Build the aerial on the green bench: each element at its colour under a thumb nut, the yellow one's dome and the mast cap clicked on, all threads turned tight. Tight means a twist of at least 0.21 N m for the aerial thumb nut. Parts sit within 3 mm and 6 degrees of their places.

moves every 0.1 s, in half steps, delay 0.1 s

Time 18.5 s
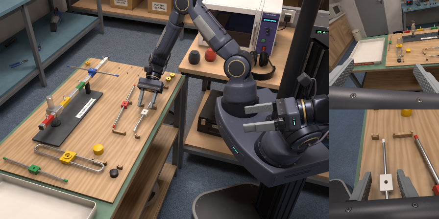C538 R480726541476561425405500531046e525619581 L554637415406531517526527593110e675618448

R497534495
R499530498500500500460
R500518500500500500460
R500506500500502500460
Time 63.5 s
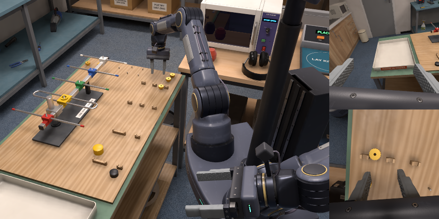C538 R498723606499599489400499504048e527626551 L516637356407531518527527592110e637618386

R553528527514468500500
R543522522513474501500
R529514515510482501500
R514506507506490501500
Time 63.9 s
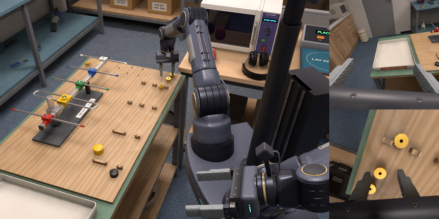C538 R508728612500600498401500483048e531626552 L516637356407531518527527592110e637618386

hold
hold
hold
hold
hold
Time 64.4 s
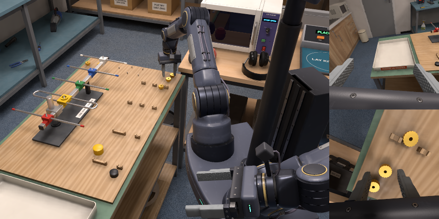C538 R509729612500600500402500481048e532626552 L516637356407531518527527592110e637618386

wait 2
R497510499
R496524501500498500500
R496532501
R498530501502500499460
R500518500502500499460
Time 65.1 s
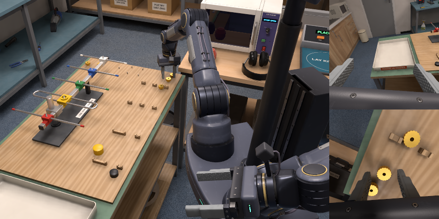C538 R508734613500600500402500480048e531630554 L516637356407531518527527592110e637618386

R501506497500500500460
hold
R501498497500500500460
hold
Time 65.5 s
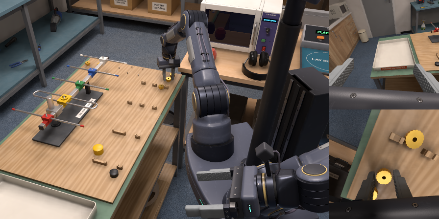C538 R508736613500600500402500480027e531630554 L516637356407531518527527592110e637618386

hold
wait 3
R499478498
R500456500
R500434500
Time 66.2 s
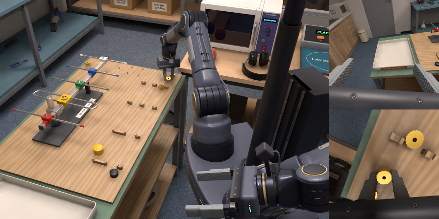C538 R508733613500600500402500480026e531628553 L516637356407531518527527592110e637618386

R501426497
R499428498e510466479
R501442497
R501468497
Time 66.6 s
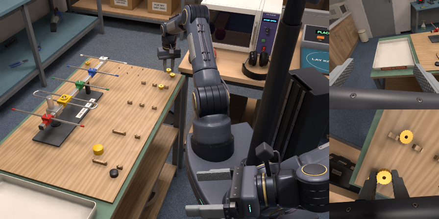C538 R508721613500600500402500480026e532622550 L516637356407531518527527592110e637618386

hold
R499498498
hold
B501499500
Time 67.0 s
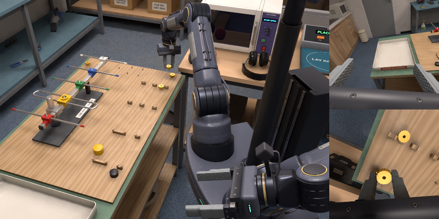C538 R508717613500600500402500480026e532621548 L516637356407531518527527592110e637618386

B508495500
B520488500
B530482500
B531481500
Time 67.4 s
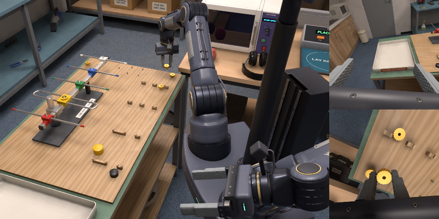C538 R503716614500600500402500480026e529621550 L511636357407530518527527593110e633618387

B522486500
hold
hold
hold
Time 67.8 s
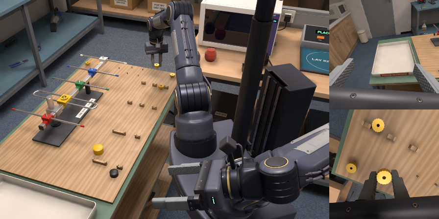C538 R494717617500600500402500480026e518620552 L502637359407531518527527593110e623618390

hold
hold
hold
hold
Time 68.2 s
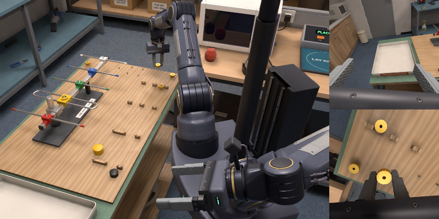C538 R494717617500600500402500480026e519621552 L502637360407531518527527592110e623618390

hold
R488492489500492500500
R473486477500484500500
R454478463500474500500
R444476451500468500500
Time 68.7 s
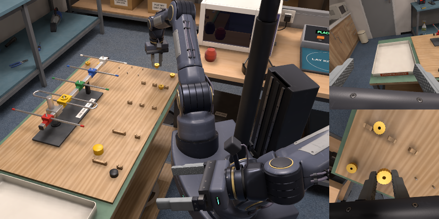C538 R492716615500600500403500475026e518619551 L502637360407531518527527592110e623618390

R439472447500464500500
R436472446500462500500
R432470444500460500500
R435472444500460500500
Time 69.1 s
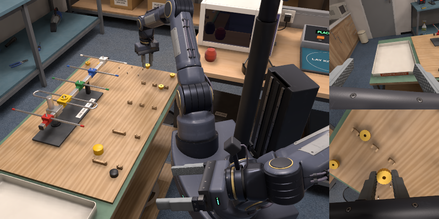C538 R478710603500600500414500448026e514613545 L502637360407531518527527592110e623618390

R436474446500460500500
R434476445498460501500
R434476445500462500500
R435478444500462500500e489494490
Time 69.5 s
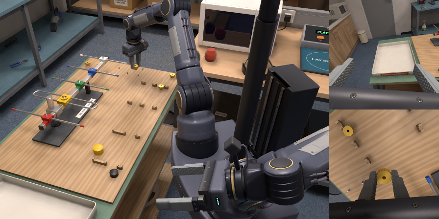C538 R464705592500600500433500426026e511610541 L502637359407531518527527592110e623618390

R435478444500462500500e490498495
R436480446498462501500
R435482447500462500500
R435484447500462500500
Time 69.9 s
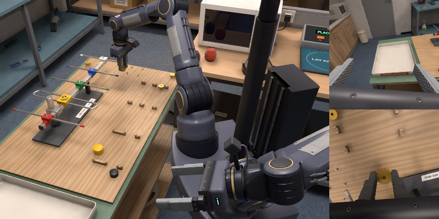C538 R450701581500600500455500411026e507610540 L502637359407531518527527592110e623618390

R435484444500460500500
R436484446499460503500
R434486445501460502500
R436488446500462500500
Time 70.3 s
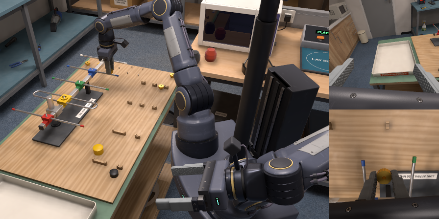C538 R437698570500600500482500402026e502611539 L502637359407531518527527592110e623618390

R435490444500462500500
R435490447500462500500
R434490445500460500500
R436492446500462500500e460528500
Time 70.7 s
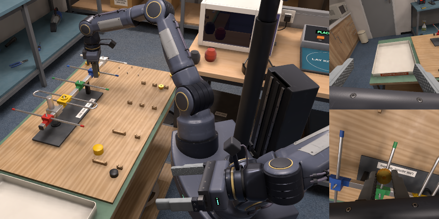C538 R424696561500600500507500400026e496614539 L502637359407531518527527592110e623618390

R436494446501462502500
R436496446501462502500
R436494446500460500500
R436496446498462501500
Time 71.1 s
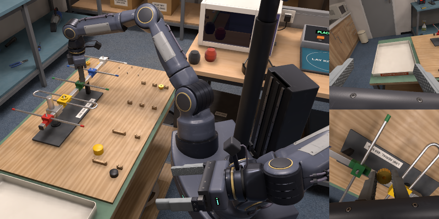C538 R409695548500600500537500407026e484622537 L502637359407531518527527592110e623618390

R436498446500462500500
R441498450500464500500
R451498458501470502500
R466498470501478502500
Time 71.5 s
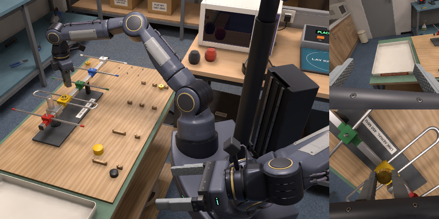C538 R396695538500600500561499421026e473629532 L502637359407531518527527592110e623618390

R486498485
R497496495500496500500
hold
hold
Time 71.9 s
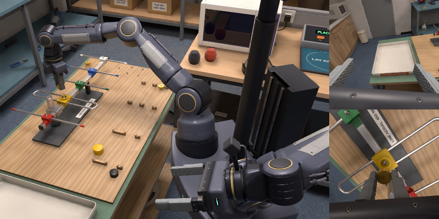C538 R393695535500600500566500425026e471630531 L502637359407531518527527592110e623618390

R502498499
hold
R504504499
R508512502
R509520503
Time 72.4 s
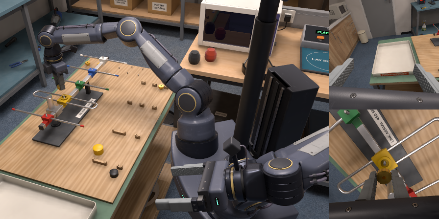C538 R393696535500600500566500425026e471630531 L502637359407531518527527592110e623618390

R509522503
R509520503
R506516501
R502514499
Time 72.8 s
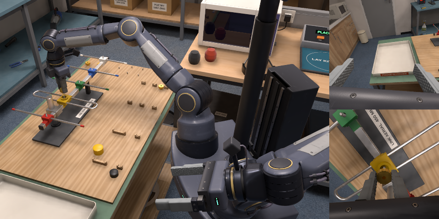C538 R395700536500600500566500425026e472630532 L502637359407531518527527592110e623618390

R499510496
R498510497e497512507
R498508497
R499510498
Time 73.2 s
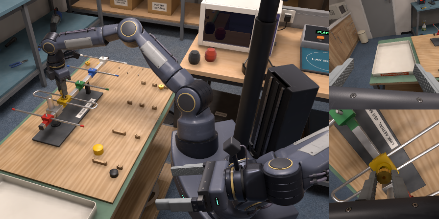C538 R394703535500600500566500425026e471632534 L502637359407531518527527592110e623617390

R501508497
R502510499
R503512501
R503510501
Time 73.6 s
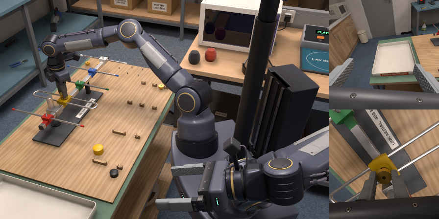C538 R394706535500600500566500425026e471633534 L502637359407531518527527592110e623618390

hold
hold
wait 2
R502500499500546500500
R502500499500592500500
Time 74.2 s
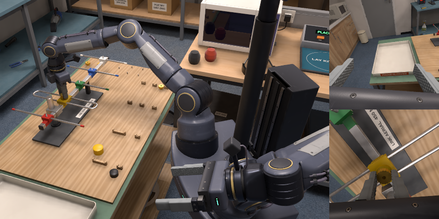C538 R394706535500600500566500425026e471633534 L502637359407531518527527592110e623618390

R502500499500616500500
R502500499501616502500
R502500499501618502500e497492492
R502500499500620500500
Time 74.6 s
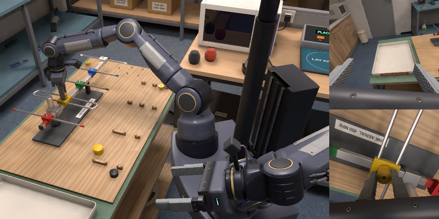C538 R394706535500600500501500400026e470631531 L502637359407531518527527592110e623617390

R502500499500618500500
R502500499500618500500
R502500499500618500500
R501500502500618500500
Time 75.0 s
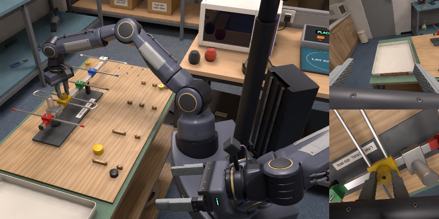C538 R394706535500600500426500433026e470629529 L502637359407531518527527592110e623618390

R501500502500618500500
R501500502500620500500e495496489
R503500501500616500500
R503500501500618500500
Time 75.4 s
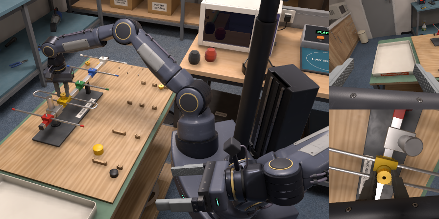C538 R394706535500600500400500510025e469627525 L502637359407531518527527593110e623618390

R503502501500618500500
R503502501500610500512
R503502501502572499500
R503502501502532499500
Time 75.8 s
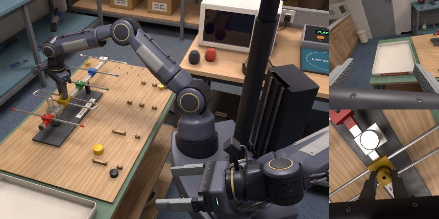C538 R394706535500600500445500584025e467625521 L502637359407531518527527593110e623618390

R503500501500512500500
R501498497500500500500
R502496499500458500500e503506512
R502498499500412500500
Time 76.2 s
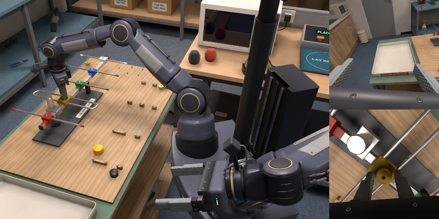C538 R394707535500600500450500587037e467626522 L502637359407531518527527592110e623618390

R503498501500388500500
R502498499500382500500
R502498499500382500500
R502498499500380500500
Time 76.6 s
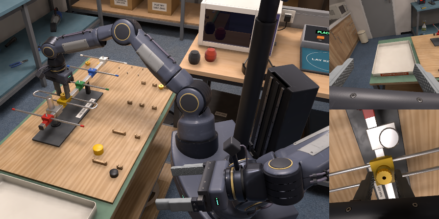C538 R394707535500600501407500537037e468626524 L502637359407531518527527592110e623618390

R502498499500382500500e504512521
R502498499499380498500
R501498502499382498500
R502496499500384500500
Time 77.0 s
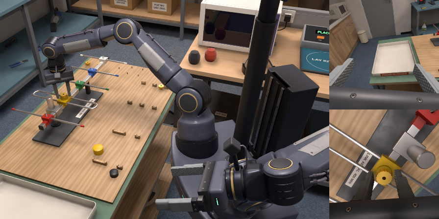C538 R394707535500600500416500446037e469629528 L502637359407531518527527592110e623618390

R502498499498382501500
R502498499500382500500
R502498499500382500500e504514517
R502498499500384500500
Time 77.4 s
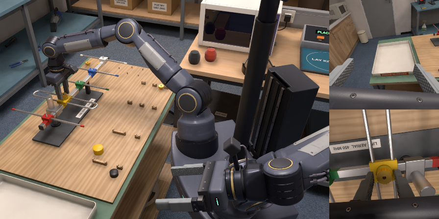C538 R394707535500600500474500403037e470630530 L502637359407531518527527592110e623618390

R503498501500384500500
R502498499500384500500
R502498499500382500500
R502498499500384500500e503514515
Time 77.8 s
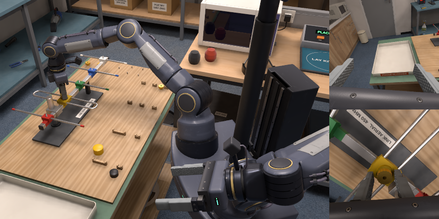C538 R394707535500600500554500416037e471633533 L502637359407531518527527592110e623618390

R502498499500384500500
R502498499500384500500
R502498499500382500500
R503498501500382500500e503514512
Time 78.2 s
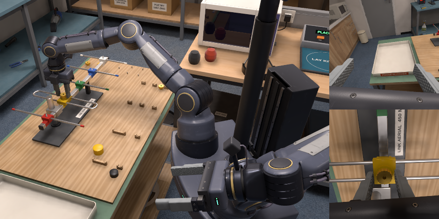C538 R394707535500600500598500483037e471635535 L502637359407531518527527592110e623618390

R502498499500382500500
R502498499500382500500
R502498499500384500500
R502498499500388500478e502514511
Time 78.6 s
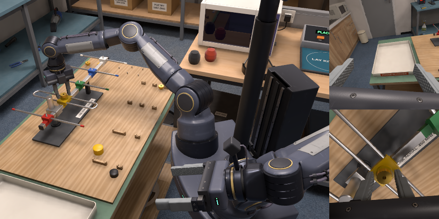C538 R394707535500600500579500562037e471638537 L502637359407531518527527592110e623618390

R502498499500422500500
R502498499498456501500
R502498499498484501500
hold
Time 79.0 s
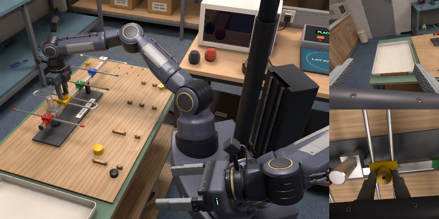C538 R394707535500600500532500595027e471640539 L502637359407531518527527592110e623617389

hold
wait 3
R503498501
R506498501
hold
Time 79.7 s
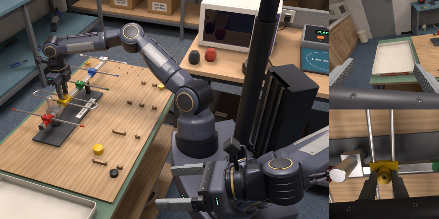C538 R394707535500600500530500595026e472640539 L502637359407531518527527592110e623617389

hold
R504498499502546499500
R504498499502592499500
R504498499500616500500
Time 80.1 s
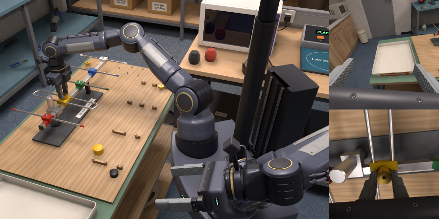C538 R394707535500600500549500587025e472638538 L502637359407531518527527592110e623617390

R504498499500618500500e498492494
R504498499502618499500
R504498499500618500500
R504498499500618500500
